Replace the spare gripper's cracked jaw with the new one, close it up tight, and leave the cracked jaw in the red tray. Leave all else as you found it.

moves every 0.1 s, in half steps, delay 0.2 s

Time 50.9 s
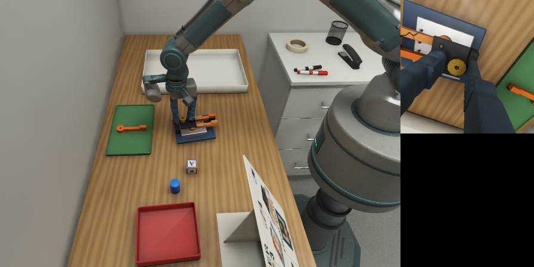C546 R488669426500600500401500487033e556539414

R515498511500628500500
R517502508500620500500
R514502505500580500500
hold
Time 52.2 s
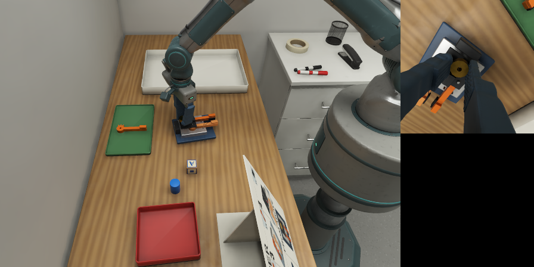C546 R491670428500600500447500585023e558538416

R495496497500424500500
R493496493500388500500
R493496490500374500500
R495496489500372500500
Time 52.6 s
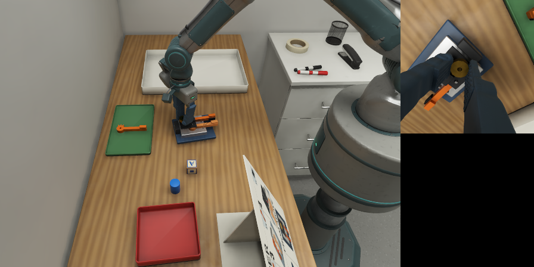C546 R491670428500600500429500571023e557538416

R498496488500370500500
R502496488502372500500
R505496488502372500500
R508496488500372500500
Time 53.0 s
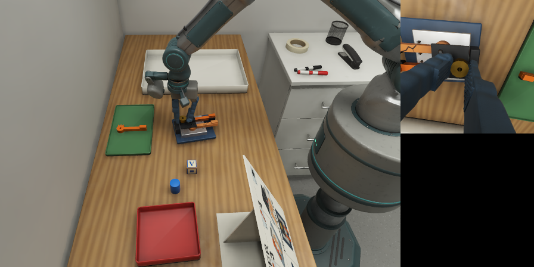C546 R489670426500600500401500490023e557538414

R511496490501370498500
R513496493501372499500
R515496493502372499500
R516496496502372499500
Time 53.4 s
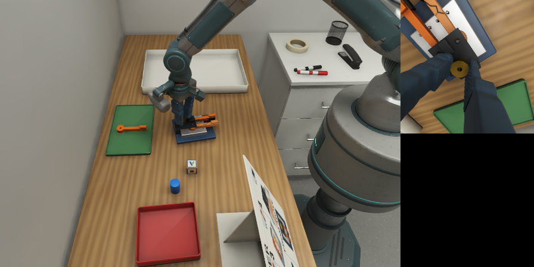C546 R490670423499600500446500416023e557537413

R516496500502370500500
R514496501502398498514
R508496503503446499510
hold
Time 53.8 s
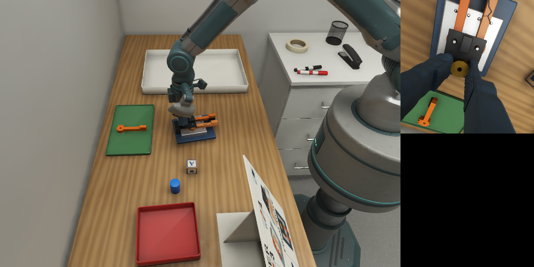C546 R492670422499600499532500405023e558536413

hold
R501496498500528500500
R496494495500574500500
R491494492500612500500
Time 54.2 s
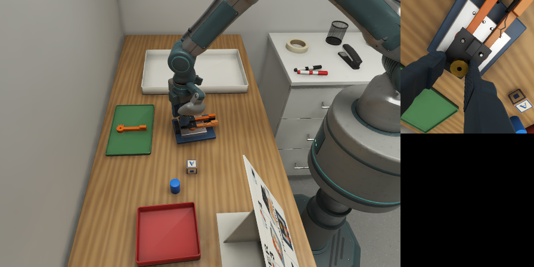C546 R493670422500600500554500416033e558536413

R486494497499628502500
R485496504500630502500
R489496511498628502500
R492498513498628501500
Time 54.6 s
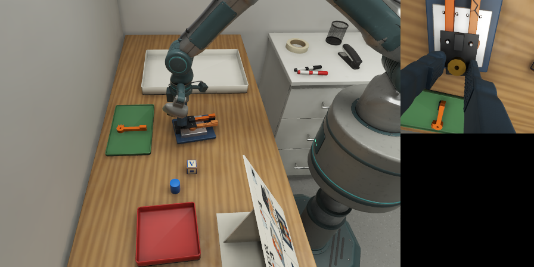C546 R491669421500600500491500400033e558537412

R493498516498628501500
R497498517500628500500
R500496519500628500500
R504496518499630502500
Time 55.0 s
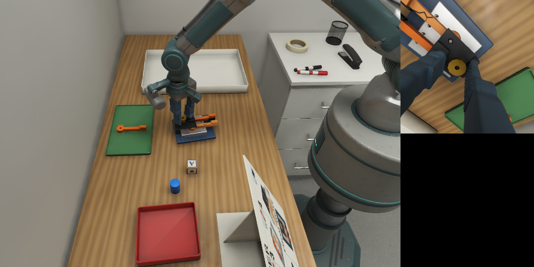C546 R489669424500600500416500445033e557538413

R508498517500630502500
R511498513500628500500
R516500509500628500500
R516502507500602500481
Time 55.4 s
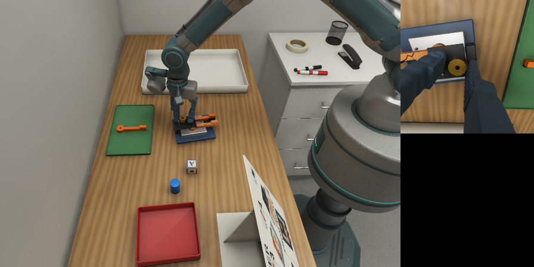C546 R489669427500600500405500532033e557538415

R511500503500554500500
hold
hold
hold
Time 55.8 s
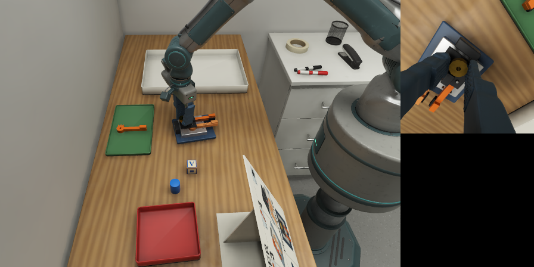C546 R491670428500600500446500584024e558538416

hold
R498496499499472502500
R493496496500424500500
R491496491500386500500
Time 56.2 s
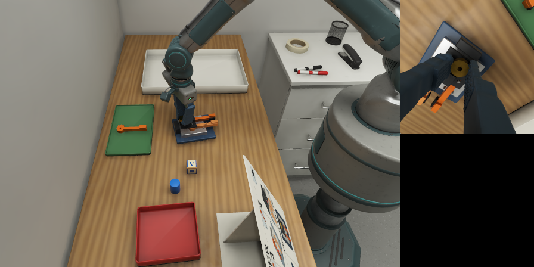C546 R491670428500600500446500584023e558538416

R493496490500372500500
R495496489500372500500
R499496485500372500500
R502496486500372500500
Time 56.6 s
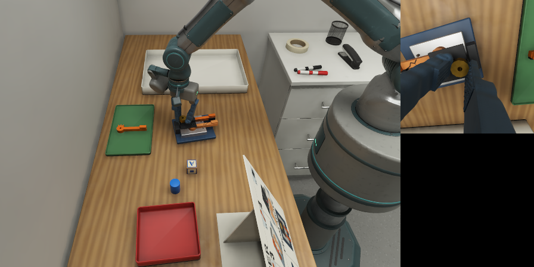C546 R489670427500600500403500523023e557538415

R505496486500370500500
R509496486500370500500
R512496488500372500500
R514496491501372499500
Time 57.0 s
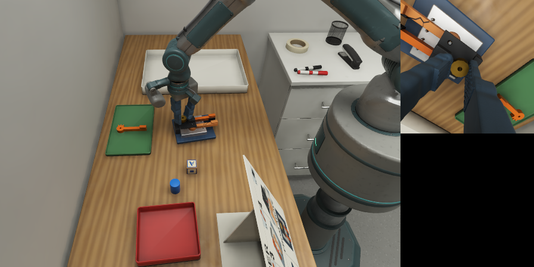C546 R489670424500600500421500438023e557538414

R515496493502372499500
R518496496502372499500
R518496500502372500500
R514496501502398500514
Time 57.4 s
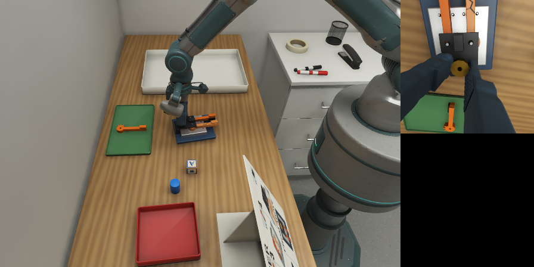C546 R491670423499600500499500400023e558537413

R510496501503446499510
hold
hold
hold
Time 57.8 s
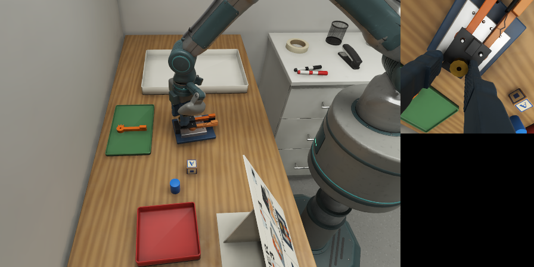C546 R493670422500600500554500416033e559535413

hold
R498496496500546500500
R493494493499594502500
R488494496497618501500
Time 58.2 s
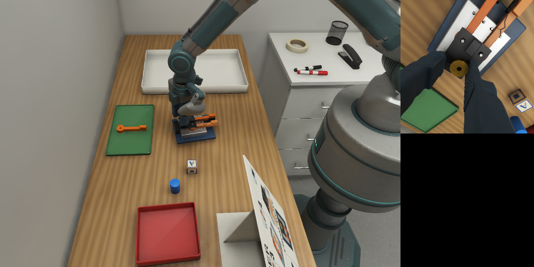C546 R493670422500600500552500415033e558536413

R487496503498620501500
R488496507500620500500
R489498510500620500500
R492496512498620501500
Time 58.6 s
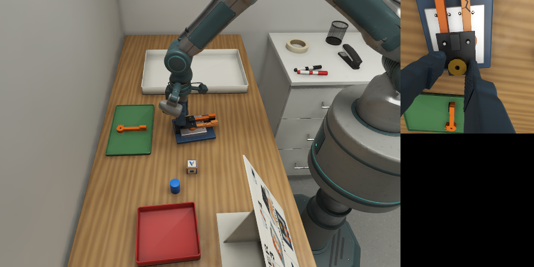C546 R490669422500600500474500403033e558537412

R495498515498620501500
R500500517499620501500
R503502517500612500481
R505500510500574500500
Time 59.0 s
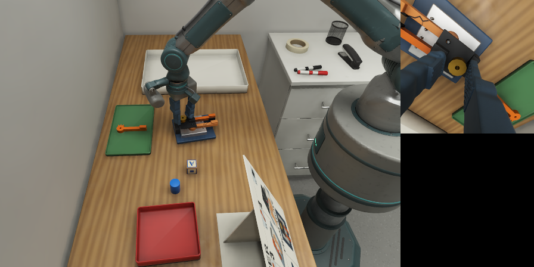C546 R488669424500600500411500454033e557538414

hold
hold
R502496498502492500500
R502496494502454500500
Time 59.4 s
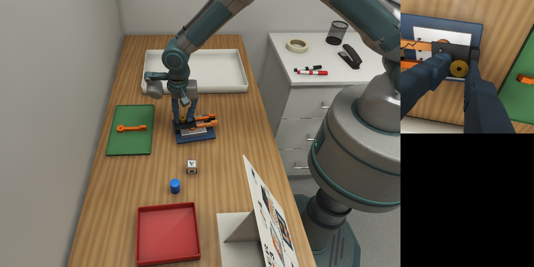C546 R489670426500600500400500496025e557539415

R503496490502414500500
R506496489500390500500
R508496488500386500500
R511496490500386500500
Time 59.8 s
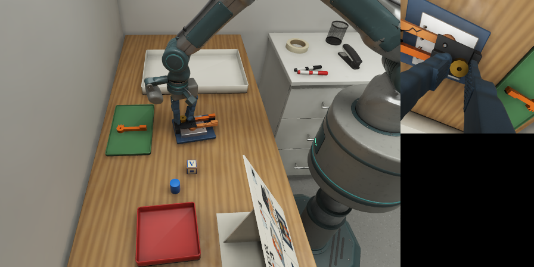C546 R489670425500600501409500458025e557538414

R512496492501386499500
R514496495502386499500
R514496498502384499500
R514498499500384498500
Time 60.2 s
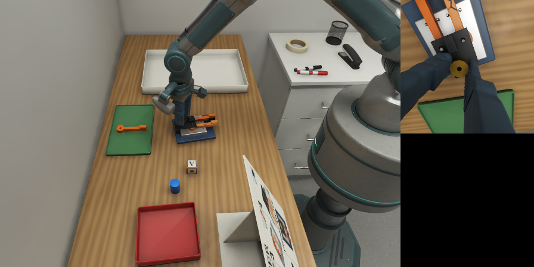C546 R490670423499600500467500406025e557537413

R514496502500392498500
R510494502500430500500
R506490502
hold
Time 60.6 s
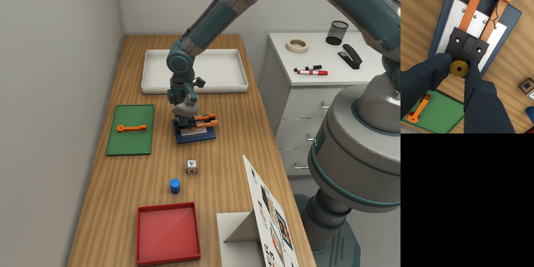C546 R493670422500600500542500409025e558536413

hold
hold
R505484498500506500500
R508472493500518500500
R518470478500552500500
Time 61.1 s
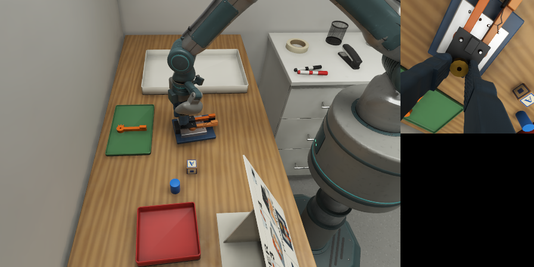C546 R493669422500600500546500411025e559535413

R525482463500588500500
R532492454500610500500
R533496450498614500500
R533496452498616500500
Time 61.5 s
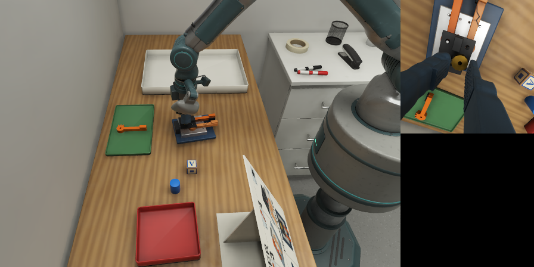C546 R496665419500600500514500401026e561531410

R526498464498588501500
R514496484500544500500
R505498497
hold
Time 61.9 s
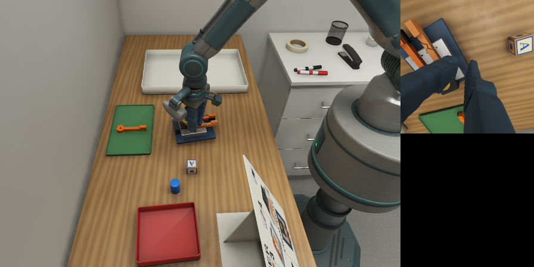C546 R501664409500600500443500418014e564527405

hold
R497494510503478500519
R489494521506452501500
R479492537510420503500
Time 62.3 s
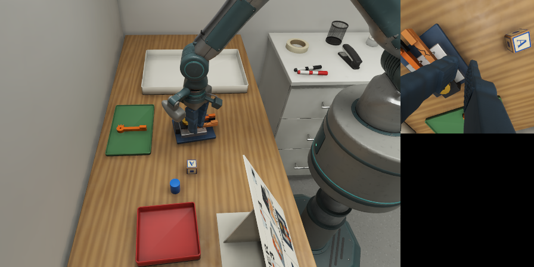C546 R502665409500600500439500421014e564527405

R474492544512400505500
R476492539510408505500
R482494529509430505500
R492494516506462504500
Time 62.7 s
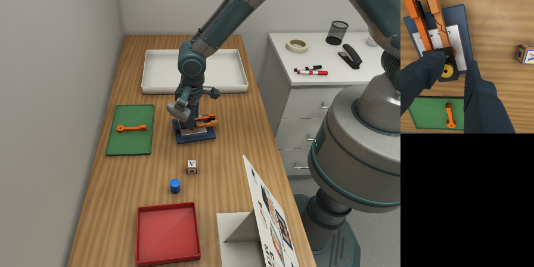C546 R498664415497600505483505402033e563528406

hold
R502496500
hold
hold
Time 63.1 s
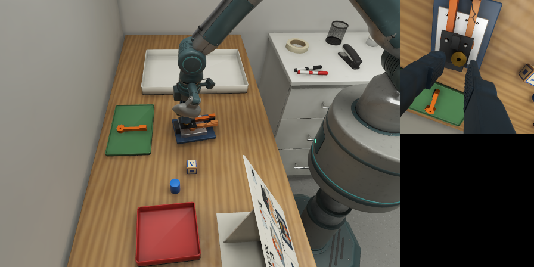C546 R495663419493599507516509402033e564528408

R502512502500498500500
R501524504500496500500
R501534504500496500500
R501530504500496500500
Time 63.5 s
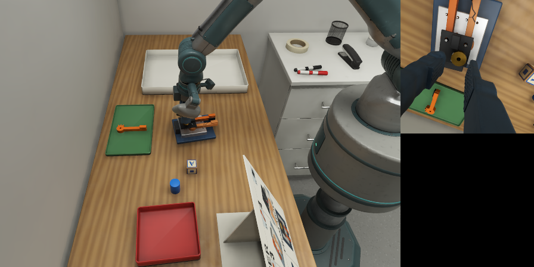C546 R495664419493599508516509402033e563529408

R503522505
R500508508502498500481
hold
R501498502
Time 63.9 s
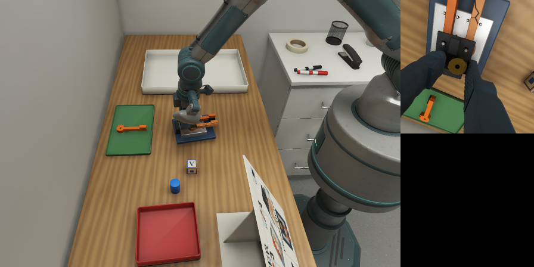C546 R495670419493599507519509402033e560533408

hold
hold
hold
hold
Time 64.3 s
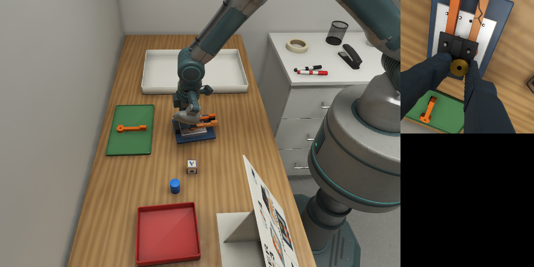C546 R494671420493599508519509402025e560533409

R504492501
R504484501
R502472500
R502466500
R502472500
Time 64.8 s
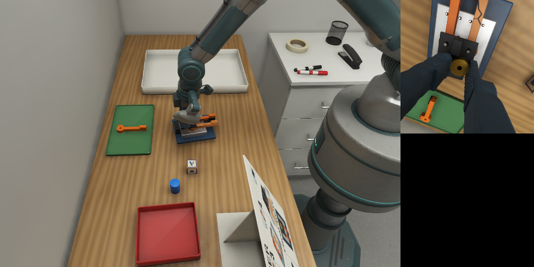C546 R494670420493599508519509402025e560532408

hold
hold
hold
R507490496498514500500
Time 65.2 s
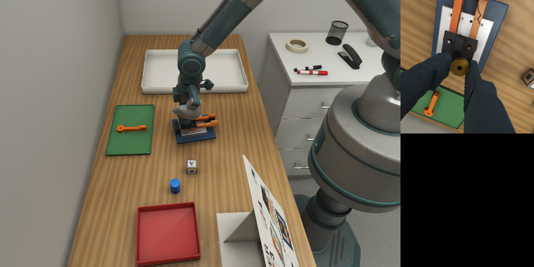C546 R495665420493599508519509402025e562530408

R513484487498532500500
R522486472496566499500
R531496460492594497500
R536500452490612498500
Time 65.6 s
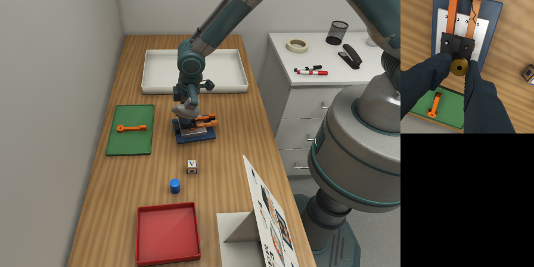C546 R495664419494599508509509401025e563529408

R537500448489618498500
R536502448492618501500
R535512448491614501500
R528540458492594503500
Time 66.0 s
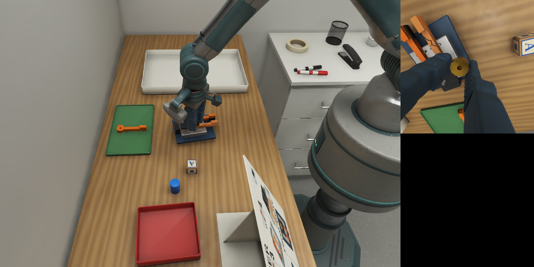C546 R501664410500600505441504419025e564527404

R519568472493568503500
R512576487497536501500
R505560495
R504540499
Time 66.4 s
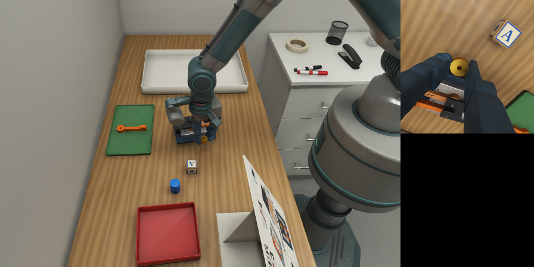C546 R507672401500600500404500473025e562530401

R504526501500500502515
R502514500500500502508
hold
hold
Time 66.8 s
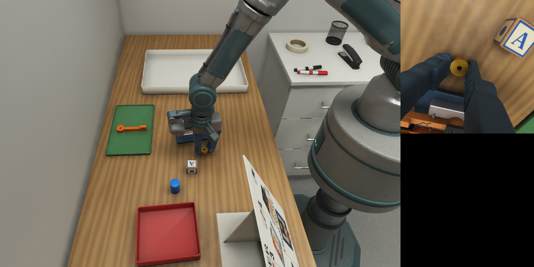C546 R507682400500600500402500478025e557536400

hold
hold
hold
hold
hold
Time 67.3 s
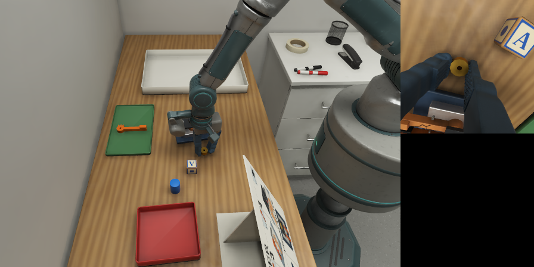C546 R507683400500600500402500478025e557537400

hold
hold
R500480502
R498458502
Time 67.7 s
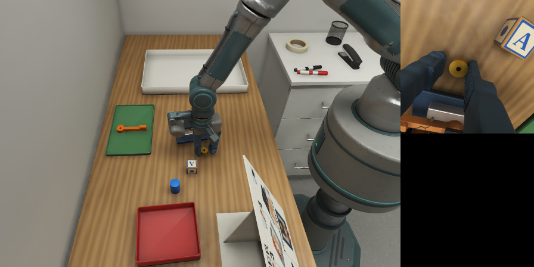C546 R507683400500600500402500478033e557537400

R495424503
R491404512500500500530
R467414550500502500500
R440444587500502498500
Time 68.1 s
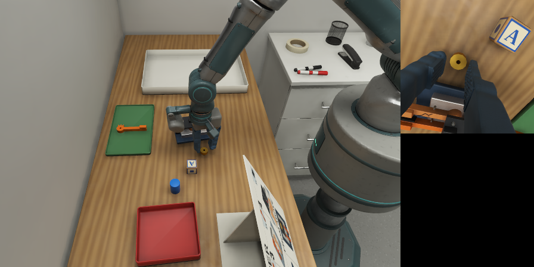C546 R506676401500600500402500478033e560532401

R426476607
R430492598500502498500
R452504570
R473512541
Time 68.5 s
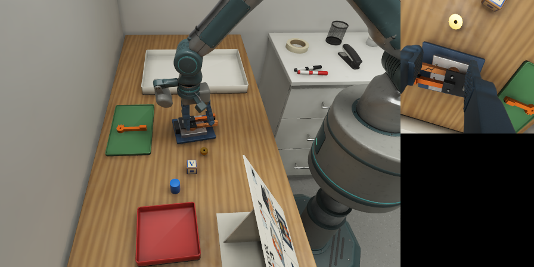C546 R496663415501600500402501479063e562530408

R490510518
hold
hold
hold
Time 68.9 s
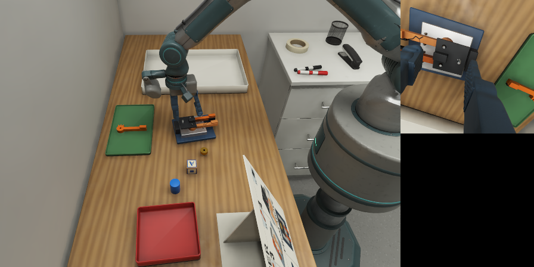C546 R488665425501600500402501480063e558537414

R502510500
R502524502
R502532502
R502528500
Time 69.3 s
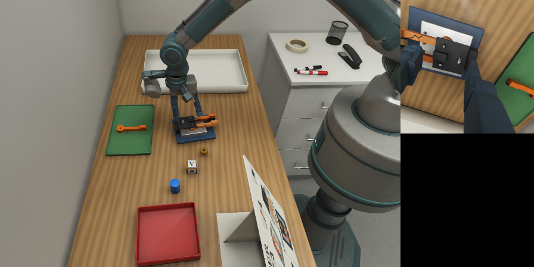C546 R488666425501600500402501480063e558537414

R506518499500500502500
R510510500500500502483
hold
hold
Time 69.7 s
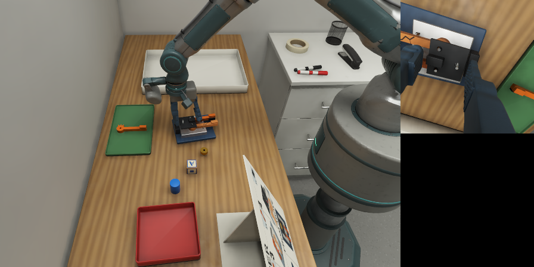C546 R488672425501600500402501480063e556540414

hold
hold
hold
hold
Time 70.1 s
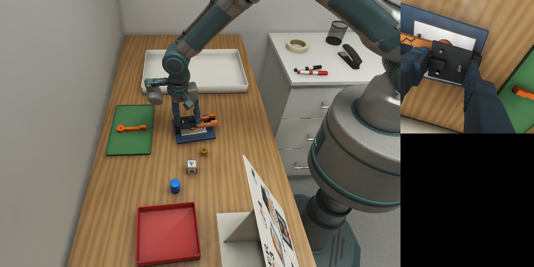C546 R489673425500600500402500480054e556540414

R502486500
R502476502
R504470501
R504472501
R502480500
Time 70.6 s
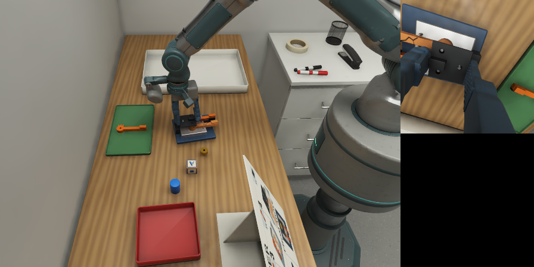C546 R489670425500600500402500480054e556539414

hold
hold
hold
hold
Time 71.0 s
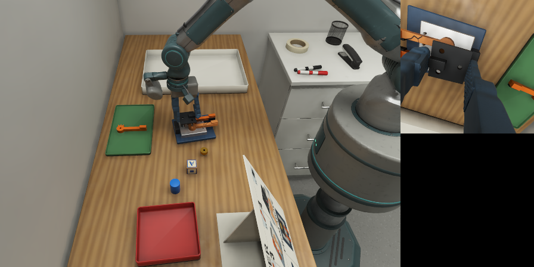C546 R489667425500600500402500480054e558537414

R502488513
R496480530
R488480561
R480490590500498500500
R472498617
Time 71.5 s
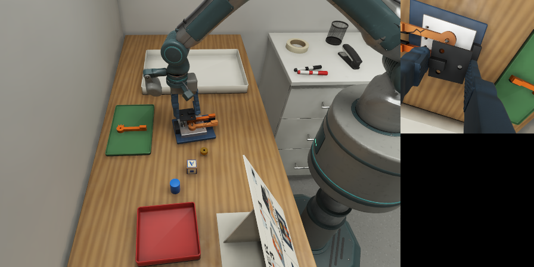C546 R488665429500600500402500480054e558537415

R470510624502498500500
R478540600
R488574563
R496580526
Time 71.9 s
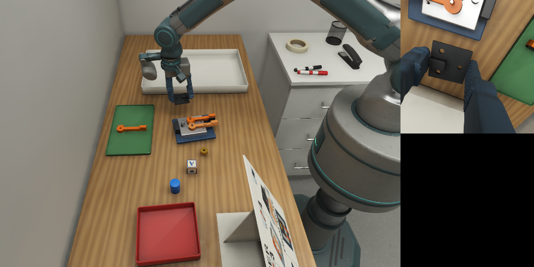C546 R482666451501600499402501479054e556544426

R499564506
R500540498
R502528498502500502514
R502514498502500502509
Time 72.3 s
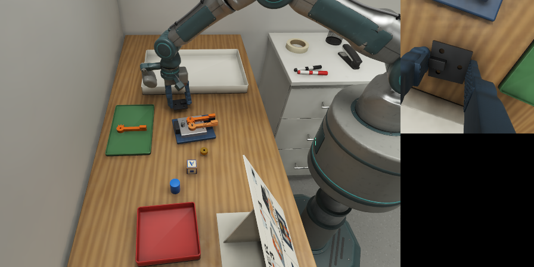C546 R481681457501600500402501479054e552556432

hold
hold
hold
hold
